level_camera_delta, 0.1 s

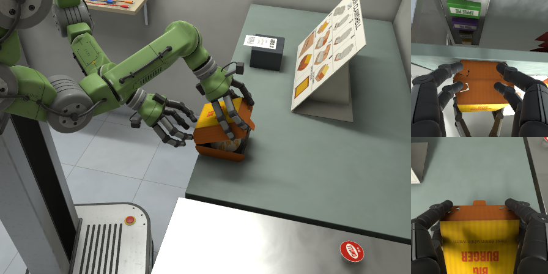R 116 646 782, 62 77 -15, -24 0 -97, 83, tips 18 -50 146, 18 49 147, -18 70 149, -18 -70 149. L -28 720 801, 81 58 -9, 12 0 99, 52, tips 18 34 146, 18 -34 146, -18 -36 147, -18 34 147. Base. Camera 1616, 2 68 73, 100 -3 0

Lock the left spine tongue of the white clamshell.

R500500500500500500500t500500500i500500500m500486504r500514504 L506497500500500500501t500500500i500500500m500502500r500500500 B500500500
